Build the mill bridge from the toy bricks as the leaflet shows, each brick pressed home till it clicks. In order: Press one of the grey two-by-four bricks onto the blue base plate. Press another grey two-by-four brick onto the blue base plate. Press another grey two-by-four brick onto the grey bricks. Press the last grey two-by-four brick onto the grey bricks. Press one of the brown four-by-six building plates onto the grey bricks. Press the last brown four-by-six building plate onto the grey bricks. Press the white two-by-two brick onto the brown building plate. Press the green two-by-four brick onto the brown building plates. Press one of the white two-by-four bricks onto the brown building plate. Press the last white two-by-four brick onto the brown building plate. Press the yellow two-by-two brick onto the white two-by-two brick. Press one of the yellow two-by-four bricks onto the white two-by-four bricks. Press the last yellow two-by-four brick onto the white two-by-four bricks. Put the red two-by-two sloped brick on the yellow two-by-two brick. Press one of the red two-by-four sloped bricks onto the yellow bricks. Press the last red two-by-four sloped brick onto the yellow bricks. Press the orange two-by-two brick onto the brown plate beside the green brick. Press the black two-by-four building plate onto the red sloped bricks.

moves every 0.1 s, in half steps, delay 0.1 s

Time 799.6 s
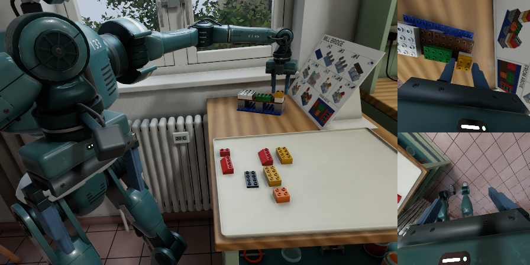C528 R462563311500600500446500416110e409540270 L574594496500600501588500452039e499531498

L488476439500514500500
L481488416500524502500
L480496410500532502500
L480502410500534500500
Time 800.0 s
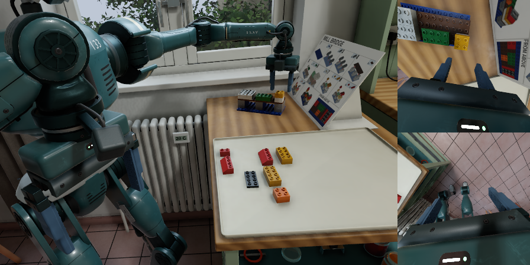C528 R462563311500600500446500416110e409540270 L572588483500600501582500443059e498530499

L480506412500536500500
L480506412500536500500
L480506412500536502500
L480508412498536502500
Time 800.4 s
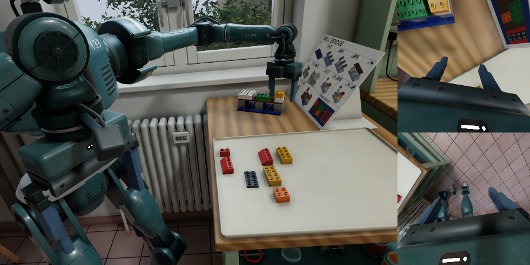C528 R462563311500600500446500416110e409540270 L567589463501600501564501423073e500531498

L482508414498534500500
L482506412500534500500e527496474
L482506412500534500500e531496469
L480506412498536500500e532498465
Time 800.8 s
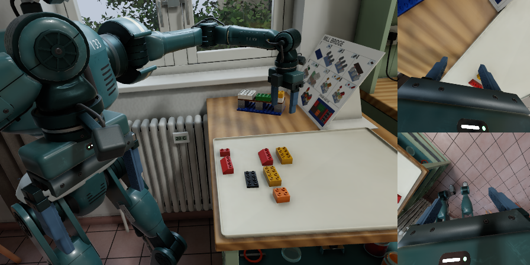C528 R462563311500600500446500416110e409539270 L562590444500600501541501409073e505531492

L480508412498536500500e530502462
L482512414500534500500e533500459
L482522414500532500500
L483530418500530502500
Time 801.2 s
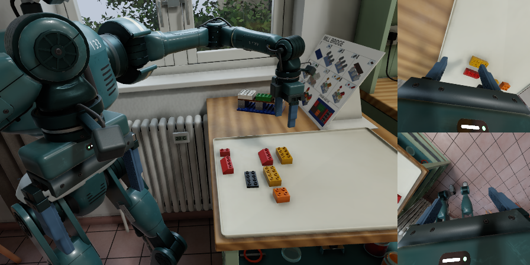C528 R462563311500600500446500416110e409540270 L558592424500600500515500401073e512530484

L485540441500520502500
L492544464
L496536485498502500500
L501522496
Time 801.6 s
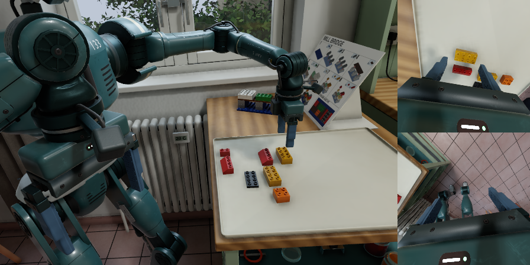C528 R462563311500600500446500416110e409540270 L555601411499600500500500400073e517533475

L500510500
L500504500
hold
hold
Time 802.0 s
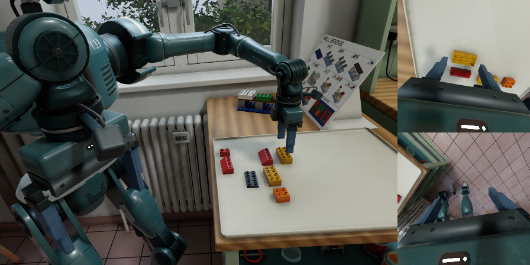C528 R462563311500600500446500416110e409540270 L555604410500600500499499400073e517534474

hold
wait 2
L498510498502498498500
L498522498
L498536498
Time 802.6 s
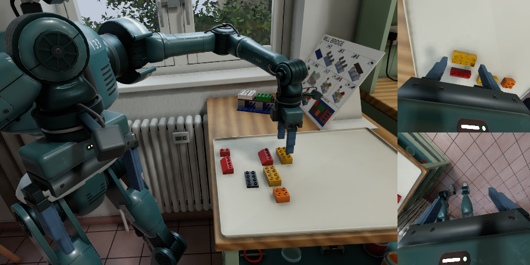C528 R462563311500600500446500416110e409540270 L555604410500600500500500400073e517534474

L500542500500498500500
L500534500
L500520500
L500508500
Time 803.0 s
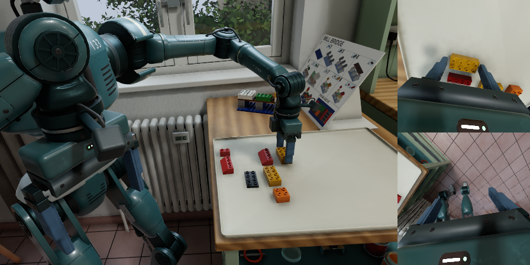C528 R462563311500600500446500416110e409540270 L554612410500600501501501400073e518537473

hold
hold
L500500500500500500460
L500500500500500500460
L500500500500500500460
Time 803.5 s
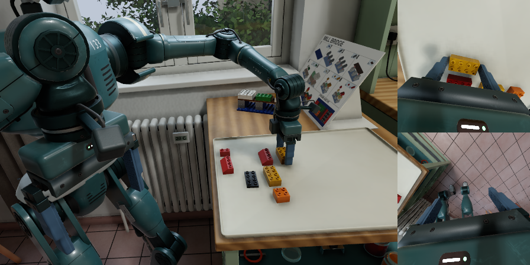C528 R462563311500600500446500416110e409540270 L554613410500600501501501400073e518538472

L500500500500500500460
L500500500500500500490
L500500500500500500490
L500500500500500500490
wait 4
L500484500
L500466500
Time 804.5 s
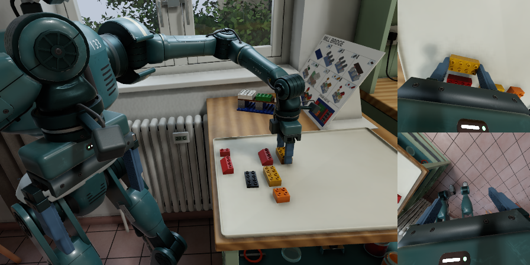C528 R462563311500600500446500416110e409540270 L554613410500600501501501400062e518538472

L499444506500502500500
L499430518
L497432544500504500500
L495444570500508502500
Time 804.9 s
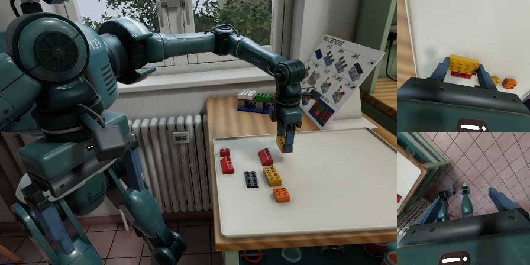C528 R462563311500600500446500416110e409540270 L554602412501600500500500400062e517534476

L494458586500512502500
L493470594500516500500
L492480600500516500500
L492486600500514502500
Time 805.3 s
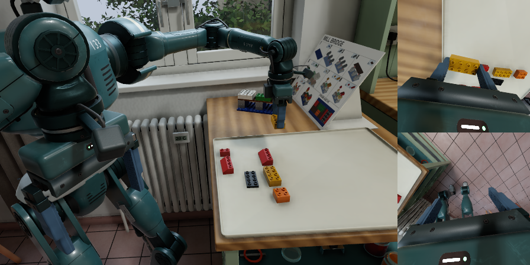C528 R462563311500600500446500416110e409540270 L553592430501600500491500400062e508531490

L494490600502514502500
L494490600502516500500
L493488602500516500500
L493488602500514500500
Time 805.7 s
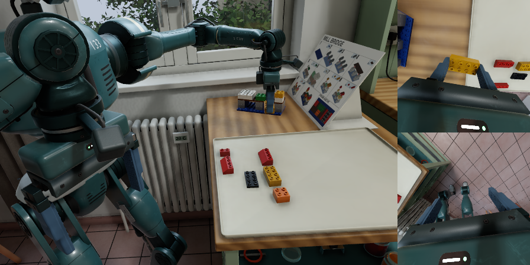C528 R462563311500600500446500416110e409540270 L552589452500600500480500402062e495531502

L492490600500514500500
Re498500500 L492488600500516500500e451506526
L494488600500516500500
L494490600500514500500
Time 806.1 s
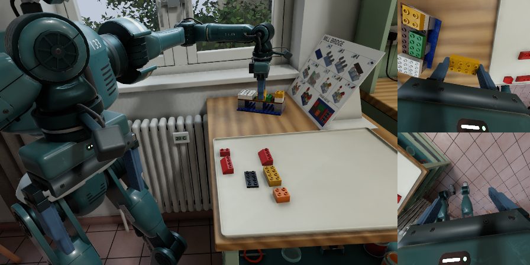C528 R462563311500600500446500416110e409540270 L550586475500600500468500405062e483531510

L493490602502514500500
L494490600502516500500
L494496600500514500500
L494502596500510500500e481506505
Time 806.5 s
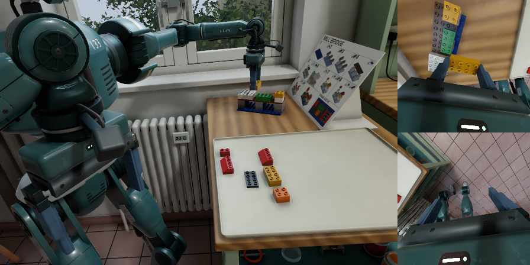C528 R462563311500600500446500416110e409540270 L549584497500600500458500409062e476531513

L494514574
L496524548502502500500
L498524522502502500500
L501516504
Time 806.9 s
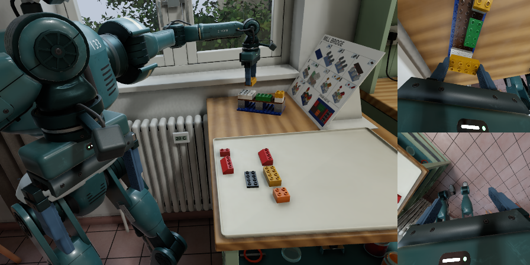C528 R462563311500600500446500416110e409540270 L548587514500600500453500412062e473532514

L500512500
L500508498
hold
L500502500
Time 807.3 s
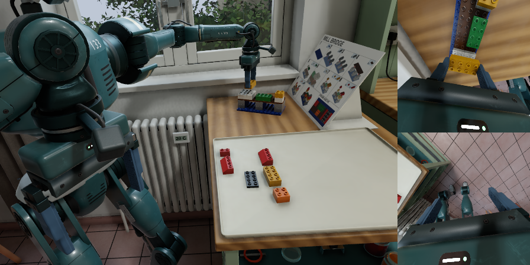C528 R462563311500600500446500416110e409540270 L548590515500600500453500412062e473532514

hold
hold
hold
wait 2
L502510500
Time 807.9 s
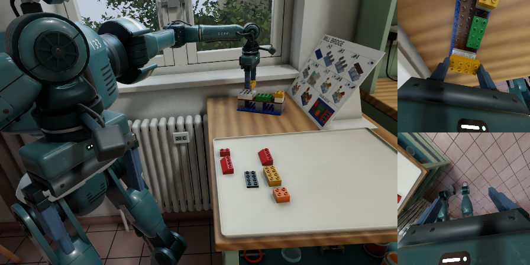C528 R462563311500600500446500416110e409540270 L548590515500600500453500412062e473532514

L502522500498500498500
L502526500
L500520502
L500516500
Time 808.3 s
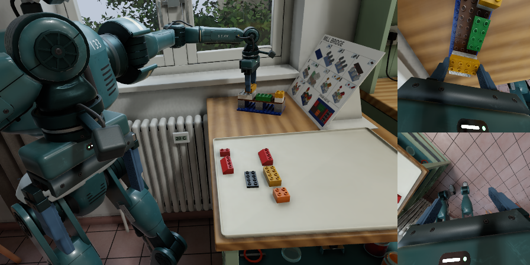C528 R462563311500600500446500416110e409540270 L548594515501600499453500412062e473532514

L500514500
L500522500
L500532500
L500538500498500500500
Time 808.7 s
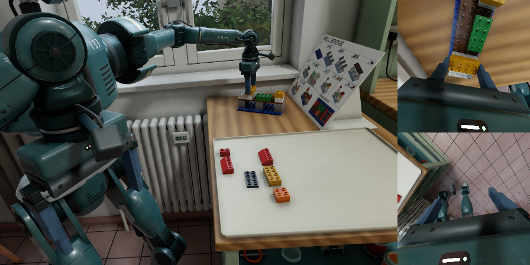C528 R462563311500600500446500416110e409540270 L548596515502600500453501412062e473532514

L500538500
L500538500499500504500
L500536500501500506500
L500526500
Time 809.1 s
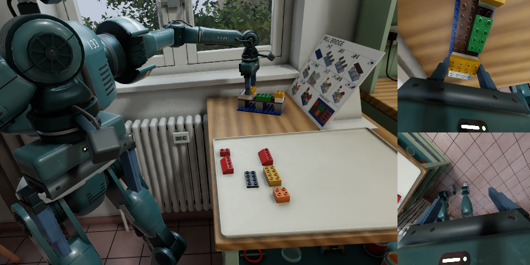C528 R461563310500600501446501416110e409540270 L549597515502600500453501412063e474531514

L500514500499500504500
L500512500
hold
L500512500498500502500
hold
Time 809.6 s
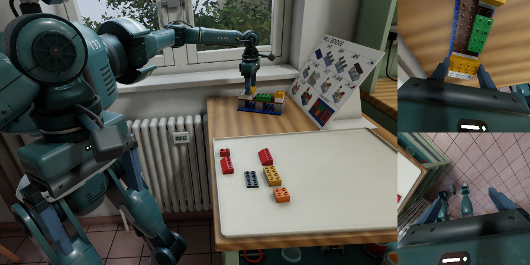C528 R462563311500600500446500416110e409540270 L549597515502600500453501412062e473531514

hold
L500506500
L500502500498500502510
L500500500498500502509
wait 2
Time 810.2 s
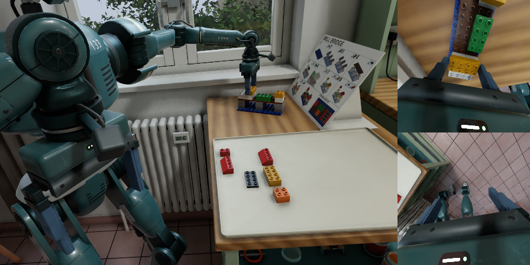C528 R462563311500600500446500416110e409540270 L549597515501600499453500412071e473531514

L500498500
L500484500e498506500
L499468496e498508502
L497460479
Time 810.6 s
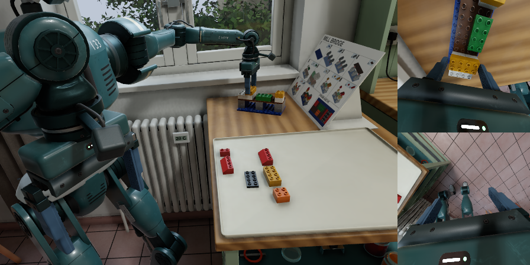C528 R462563311500600500446500416110e409540270 L549594515501600499453499412071e473532514

L497462459502498500503
L496474428502496500500
L493488404500492500500
L493498393500488502500
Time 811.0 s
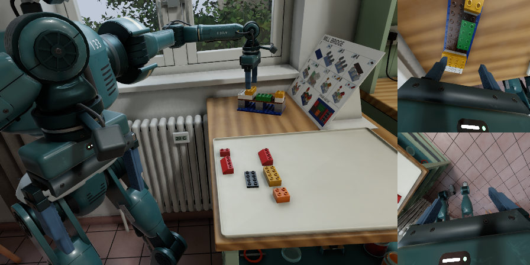C528 R462563311500600500446500416110e409540270 L548587505501600500454500411074e472532514

L493502392500486502500
L494504390500486500500
L493506392498486500500
L493506393498486500500
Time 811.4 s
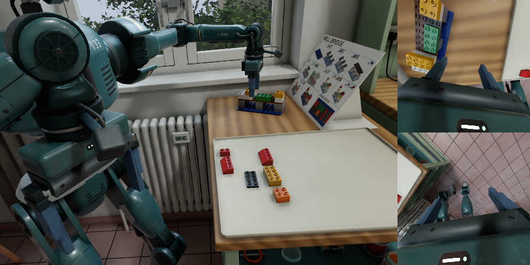C528 R462563311500600500446500416110e409540270 L546588481501600500463501407074e477531512

L493506392500486502500
L493506392500484502500
L493504392500484500500
L493504392500486500500
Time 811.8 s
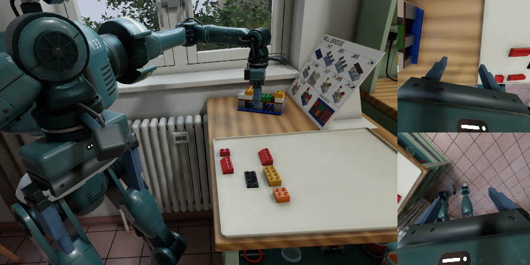C528 R462563311500600500446500416110e409540270 L544589457500600500474500403074e488530507

L493504392500486500500
Re500502500 L493506392498486500500e564496446
L493506392498486500500e563494439
L493504392500484500500e562496431
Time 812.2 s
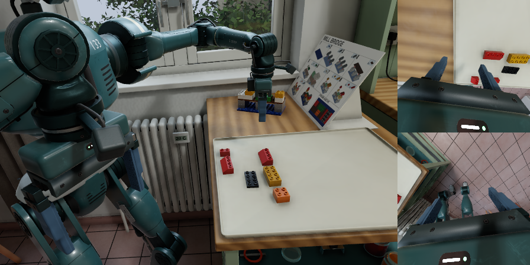C528 R462563311500600500446500416110e409540270 L542590433500600500485500401074e502531496

L493506393500484500500e557498424
L495506394500486500500e554500418
L493510393500486500500e548500415
L493520393498488500500e543504412
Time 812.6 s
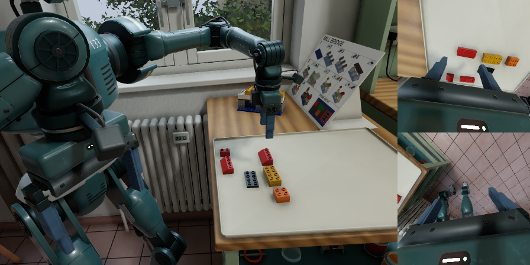C528 R462563311500600500446500416110e409540270 L541591409500600501496501400074e515530479

L494530400498490500500
L498540429
L499546459
L499538484
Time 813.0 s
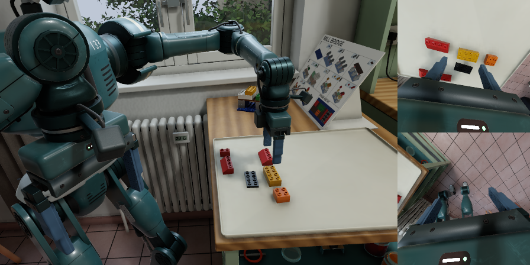C528 R462563311500600500446500416110e409540270 L539598388500600500504500400074e522532461

L501522496
L500510500
hold
hold
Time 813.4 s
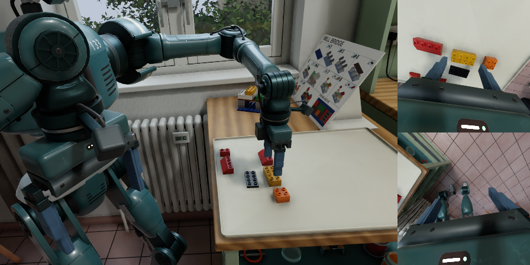C528 R462563311500600500446500416110e409540270 L539604386500600500504500400074e523535459

hold
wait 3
L500516502500498498500
L502530502
L502538500
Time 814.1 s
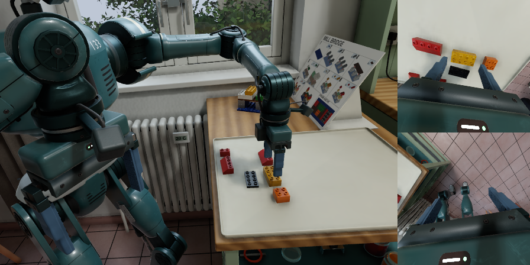C528 R462563311500600500446500416110e409540270 L539605387500600500504500400074e523535459

L500538500
L500528500
L500516500
hold
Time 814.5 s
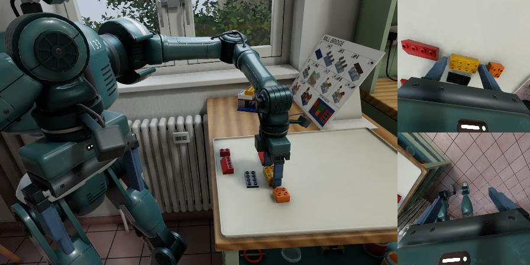C528 R462563311500600500446500416110e409540270 L539612387500600500504500400074e523538458

L500502500
L500500500500500500460
L500500500500500500460
L500500500500500500460
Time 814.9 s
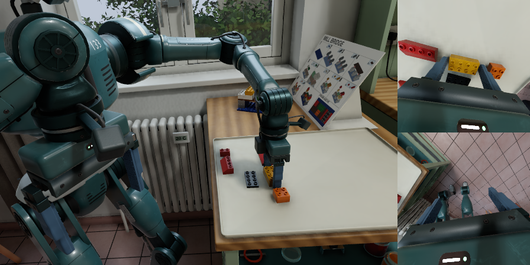C528 R462563311500600500446500416110e409540270 L539613387501600500504500400070e523539458

L500500500500500500460
L500500500500500500490
L500500500500500500490
L500500500500500500490
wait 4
L500484500
L500464502
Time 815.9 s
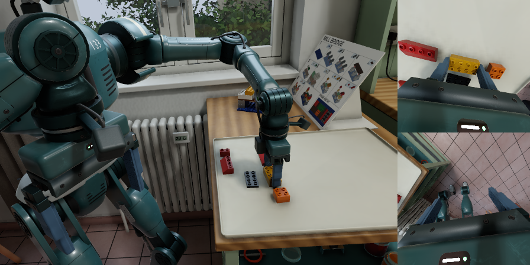C528 R462563311500600500446500416110e409540270 L539613386501600500504500400062e523539458

L499442508
L499428520
L500432547500504500500
L500446573502508502500e478470569
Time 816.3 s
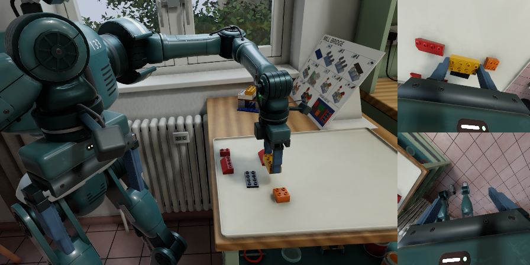C528 R462563311500600500446500416110e409540270 L539602389501600500504500400062e522534461

L499460591502510502500
L500474599500512502500
L499484603500512502500
L501488604500514500500
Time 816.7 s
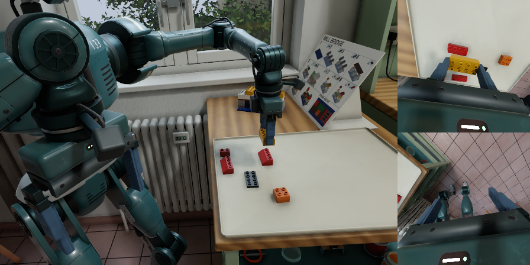C528 R462563311500600500446500416110e409540270 L539592407500600500497500400062e515530479

L501490604500514500500
L501490604502514500500
L499490605502514500500
L499490603500512500500
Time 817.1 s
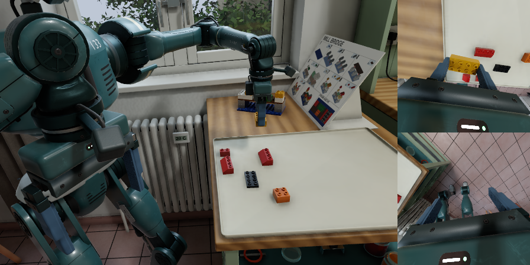C528 R462563311500600500446500416110e409540270 L540590431500600500486500401062e502530496

L501492604500512500500
L501492604502514500500
L501490606502514500500
L501490604500514500500e441506529
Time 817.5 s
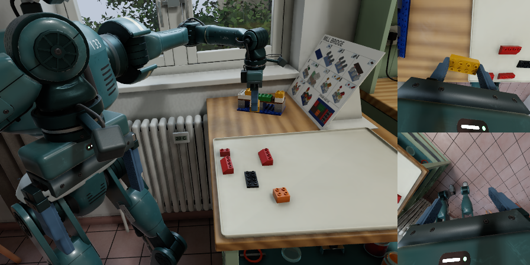C528 R462563311500600500446500416110e409540270 L540587454500600500476500403062e487531507

L501490604500514502500e444512523
L501490604500514500500
L501492604500512500500
L499492605502512500500
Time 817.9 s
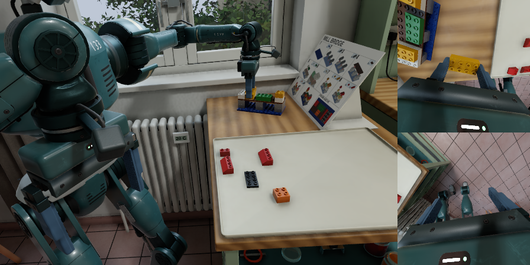C528 R462563311500600500446500416110e409540270 L541585477500600499466499406062e474532513

L499492603502514500500
L502492602500514500500e475506506
L501496604500512500500e485506504
L502504600502508500500e488504502
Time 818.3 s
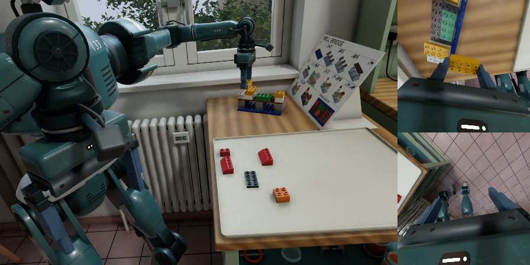C528 R462563311500600500446500416110e409540270 L541583503500600499456499410062e467533516

L502516577502504498500
L500526551
L500524526
L501518506
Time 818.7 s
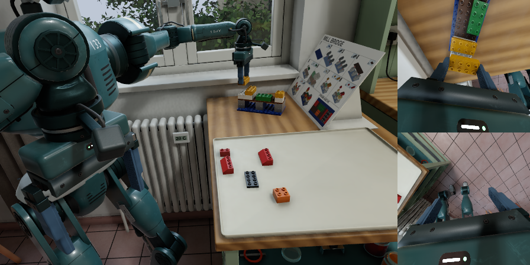C528 R462563311500600500446500416110e409540270 L541586518500600500453500412062e466533516

L500512498500502500500
L500506498
hold
L500502498
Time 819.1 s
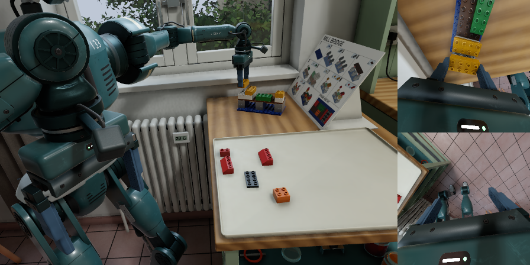C528 R462563311500600500446500416110e409540270 L541589519500600500452500412062e466533516

hold
hold
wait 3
L502504502500498500500
L502508502498498500500
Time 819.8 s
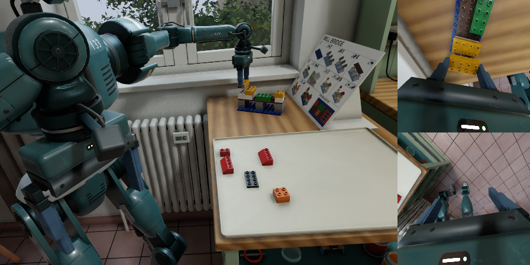C528 R462563311500600500446500416110e409540270 L541589518500600500452500412062e466533516

L500512500
L500516500
L500516500
L502514500
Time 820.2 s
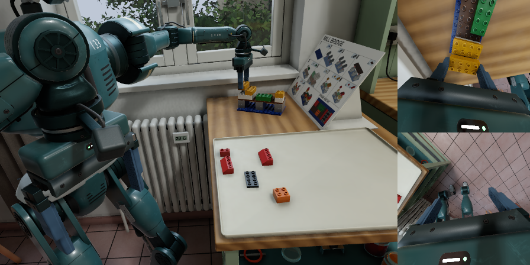C528 R462563311500600500446500416110e409540270 L541592519500600499453499412062e466533516

L502512500
L500512500500500498500
L500510500
L500512500
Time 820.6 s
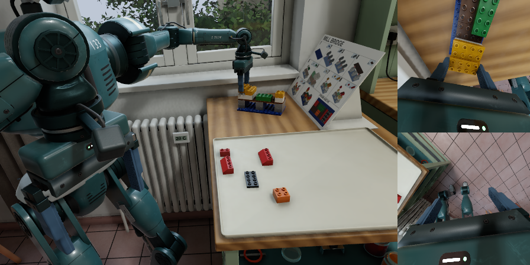C528 R462563311500600500446500416110e409540270 L542595519501600499453500412062e466533516

L500522500
L500532500
L500538500498500500500
L498536500e500510500
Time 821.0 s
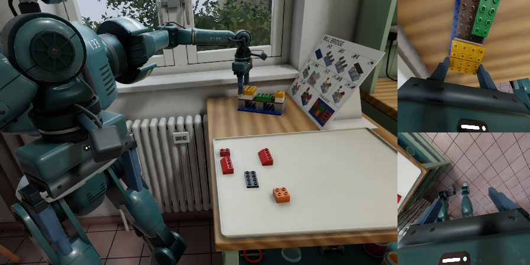C528 R462563310500600501446500416110e409540270 L542596519502600500453501412063e466533516

L500538500499500504500
L500536500501500508500
L500526500501500506500
L500514500500500502500
